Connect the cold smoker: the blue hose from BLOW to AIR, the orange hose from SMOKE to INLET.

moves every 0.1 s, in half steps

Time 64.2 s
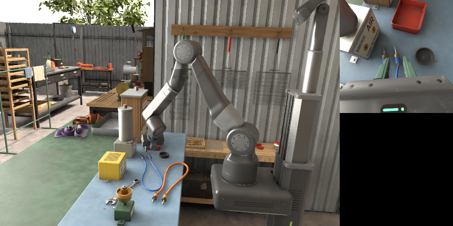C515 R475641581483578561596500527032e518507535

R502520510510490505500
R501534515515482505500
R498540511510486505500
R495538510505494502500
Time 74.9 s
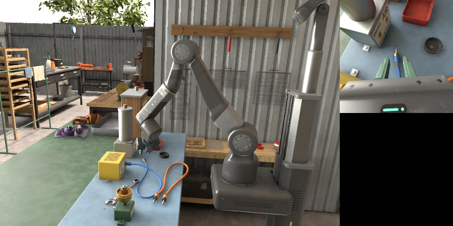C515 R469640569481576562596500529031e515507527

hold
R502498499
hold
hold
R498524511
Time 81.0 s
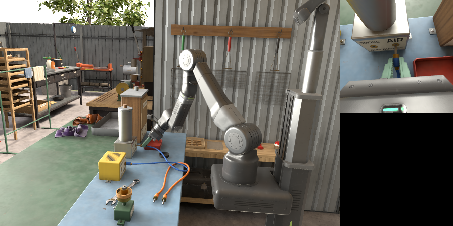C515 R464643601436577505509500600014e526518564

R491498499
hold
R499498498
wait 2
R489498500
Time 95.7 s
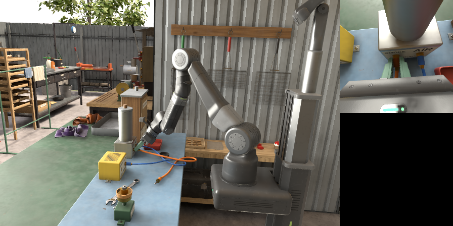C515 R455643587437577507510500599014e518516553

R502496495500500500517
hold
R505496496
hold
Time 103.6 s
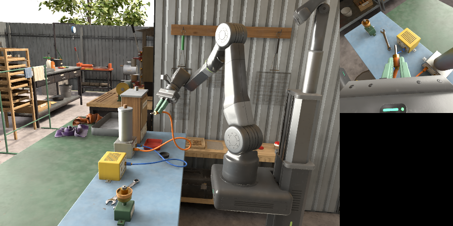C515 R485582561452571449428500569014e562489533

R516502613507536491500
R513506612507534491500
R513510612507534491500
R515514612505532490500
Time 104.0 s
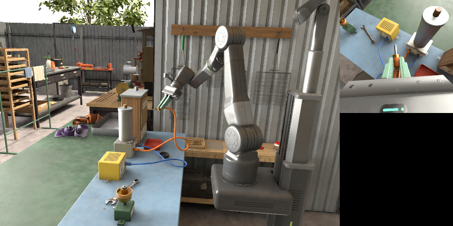C515 R489584589444576468451501587014e563492541

R515518612505532490500
R515522612505532490500
R515524610505530490500
R514528608505528490500
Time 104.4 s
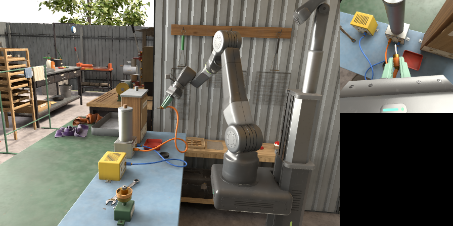C515 R492588613444581482472502596014e562497553

R511532607505528490500
R509536605505526490500
R506540604505524492500
R505546602504524492500
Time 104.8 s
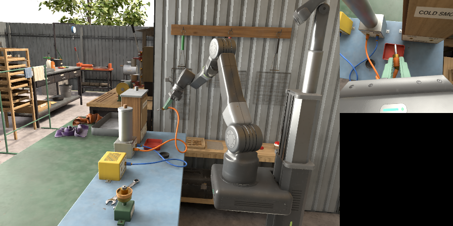C515 R494597637447585495491501600014e560505566

R502552597502522493500
R498556592502518495500
R492562588503516497500
R487568581503514501500
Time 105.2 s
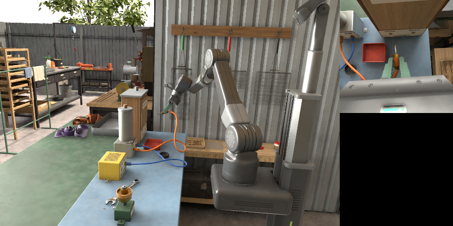C515 R493607655450586502505500600014e557518581

R480576573504510505500
R475580565503506508500
R467582550502504512500
R462582537503502514500
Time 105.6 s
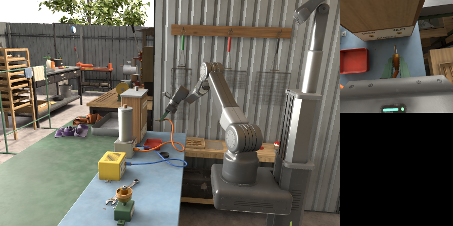C515 R487627672445583506512500599014e553535594

R462572524504498516500
R464560513502496516500
R470548507502496516500
R475538501502498512500
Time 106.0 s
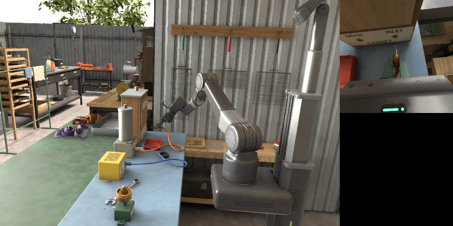C515 R479641676436576506510500599014e550549601

R485520499503498508500
hold
hold
R504498499
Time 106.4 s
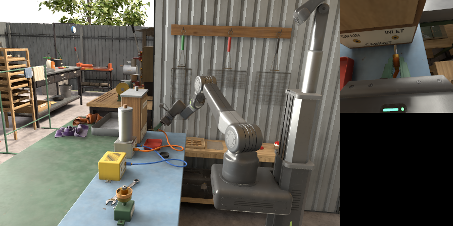C515 R477644676433574507510500600014e549552602

R500498500
R490498502500500500500
R481498501
R478498499499502498500
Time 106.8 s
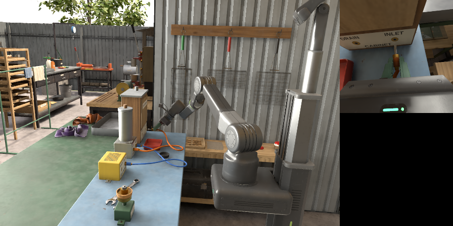C515 R475644676433574506510500600014e548553602

R479496501
R483496500502500499500
R487498500
R489498500
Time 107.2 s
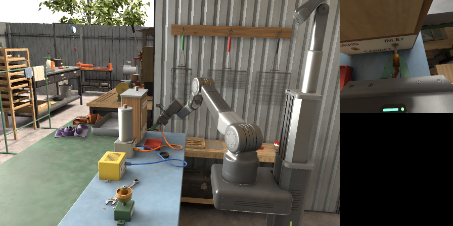C515 R471643677434574507511500599014e545555602

R489498500
hold
hold
hold
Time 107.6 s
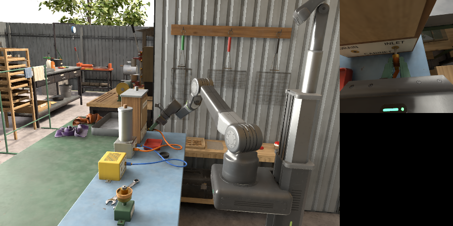C515 R470643677433574507511500599014e544555602

R489500500
R478500499
R471500502
R467502502501500502500
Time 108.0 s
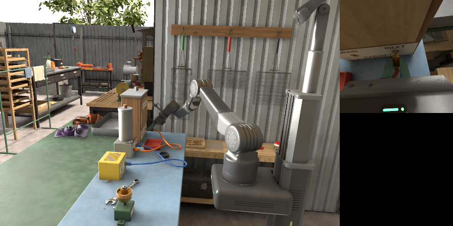C515 R467643677434574507511501599014e543557602

R467502502
R461502504
R465502504
R471502502
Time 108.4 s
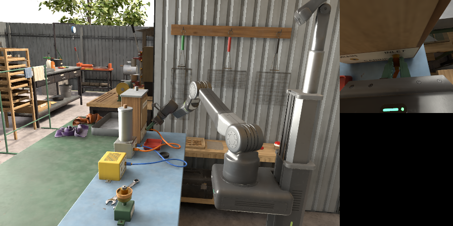C515 R464643678433574506511501599014e541560602

hold
R471502502503500503500
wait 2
R484502502
R496500499503500501500
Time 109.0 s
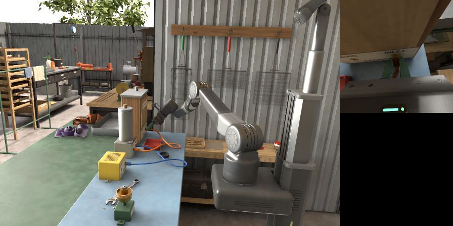C515 R464643678434574506511501599014e541560602

R501500497
R503500497
hold
hold
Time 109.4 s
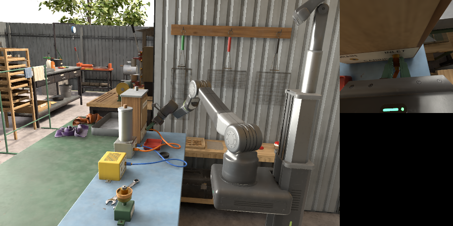C515 R464643678433574507511500599014e542558602

R501500496500498500518
hold
hold
hold
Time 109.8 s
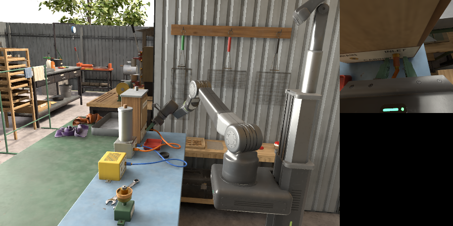C515 R464644677433574507510501599032e542559602

hold
hold
R508480497501500502500
R522448496501500504500
R537420495502500506510
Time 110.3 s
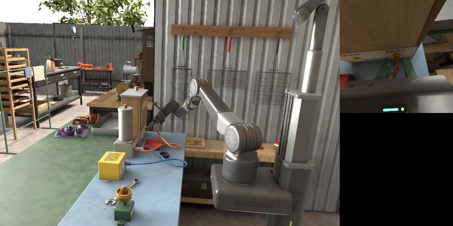C515 R466639677432573507510500599032e544555601

R549410493501500508500
R557410492501500508540
R563412492500500506540
R567414490500500506540
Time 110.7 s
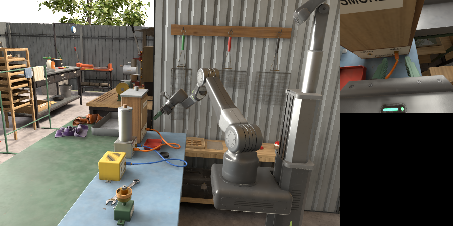C515 R478620676429569508511500599053e552539596

R571420491500500506540
R557438492500500506538
R528470494
hold
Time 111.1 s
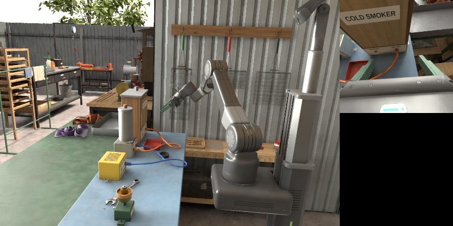C515 R489608675426566508511500599110e559530592

hold
hold
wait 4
R499496498
hold
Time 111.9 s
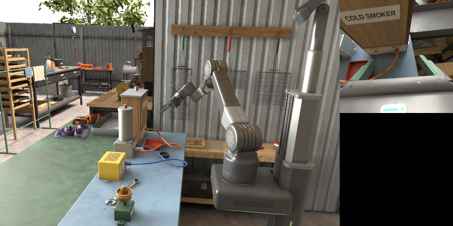C515 R489608675426567508511500599110e559530592

hold
hold
hold
hold
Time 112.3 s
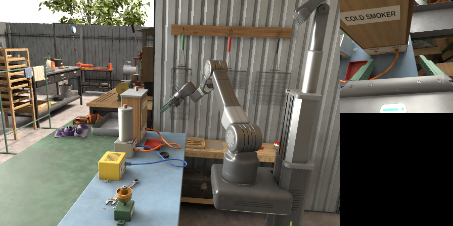C515 R489608675426567508511500599110e559530592

hold
hold
hold
hold
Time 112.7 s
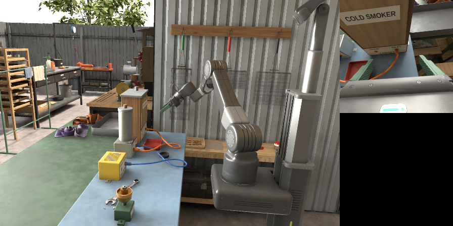C515 R489608675426567508511500599110e559530592

done
